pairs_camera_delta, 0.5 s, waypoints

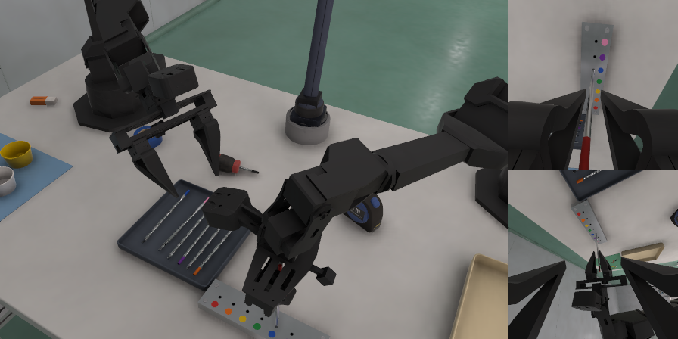R -83 13 638, 45 89 8, 77 -44 47, 66. L 28 165 617, -14 67 73, -47 60 -64, 18. Camera 637, 0 -75 -66

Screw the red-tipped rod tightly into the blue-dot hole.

R: position x=+0 y=+0 z=+0 rotation rx=+0.1 ry=+0.0 rz=+0.0 grip=-1 | L: position x=+6 y=+10 z=+5 rotation rx=-0.2 ry=-29.7 rz=-25.1 grip=-1
